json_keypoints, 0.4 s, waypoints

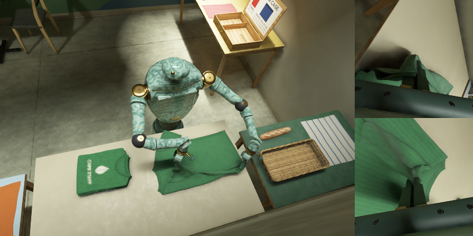R 504 -104 911, 37 -29 -88, 62 -63 46, 3. L 643 352 866, 47 -49 -73, 25 -72 65, 3. Base. Camera 886 -345 2293, -46 23 -86, 32 95 8
{"right": {"points": [459.2, -69.6, 1017.4, 496.5, -96.7, 906.0, 510.6, -111.0, 916.6]}, "left": {"points": [586.0, 411.0, 953.7, 645.7, 343.6, 873.6, 640.0, 359.9, 858.8]}, "base": [0.0, 0.0, 0.000]}

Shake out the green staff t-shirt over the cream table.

{"right": {"points": [500.0, -67.2, 1047.2, 541.5, -91.8, 936.7, 556.6, -105.5, 947.8]}, "left": {"points": [590.8, 419.1, 951.7, 654.4, 353.7, 872.8, 649.1, 370.5, 858.0]}, "base": [0.2, 0.1, 0.000]}
